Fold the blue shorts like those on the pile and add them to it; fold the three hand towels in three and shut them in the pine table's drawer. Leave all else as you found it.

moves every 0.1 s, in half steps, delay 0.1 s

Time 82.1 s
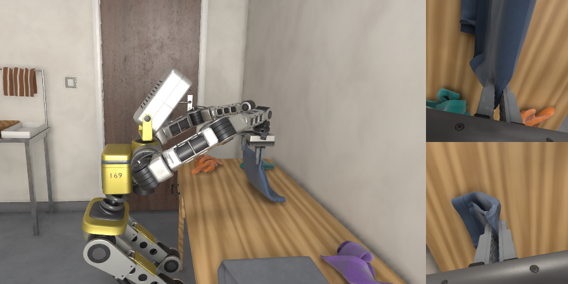C514 R556607582500600500402500480007e511561525 L546607634500600500401500484009e483572662

hold
hold
hold
hold
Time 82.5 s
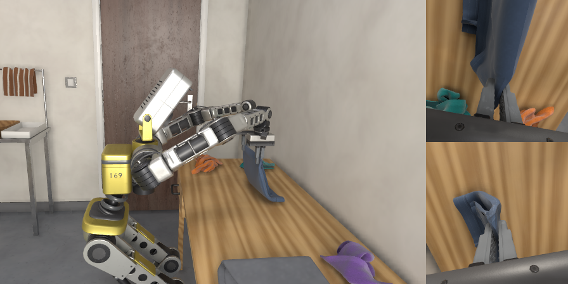C514 R556607582500600500402500480007e511561525 L546607634500600500401500484009e483572662

R500496500e496490502 L500498500e497490501
R500488500e496482502 L500488500e497482501
R500474500e499472502 L499474502e500472500
R498462499e500462500 L500462500e500464500
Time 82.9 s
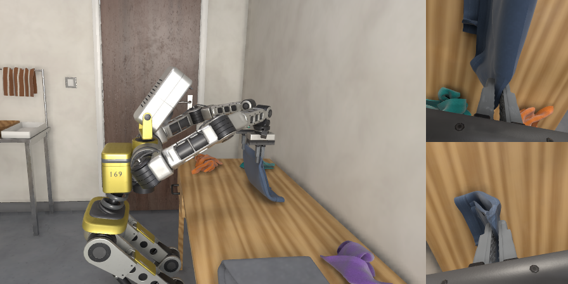C514 R556604582500600500402500480007e511557525 L546604634500600500401500484009e483569662

R498452499e499456502 L500452500e501456498
R498446499e498456503 L498446499e500454496
R500450500e498458503 L500452500e499456497
R500458500e499460502 L500458500e500458500
